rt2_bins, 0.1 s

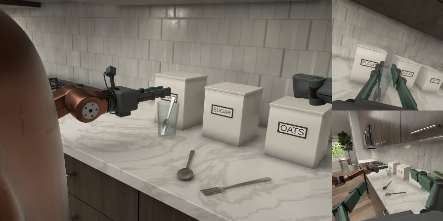R 504 -206 313, 52 85 -7, 84 -50 21, 138. L 808 340 159, 99 -16 4, -17 -99 4, 27. Camera 91 -266 352, 75 61 -26, 64 -77 4

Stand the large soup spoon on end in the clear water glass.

0 128 128 128 128 128 128 0 120 122 130 126 141 134 188
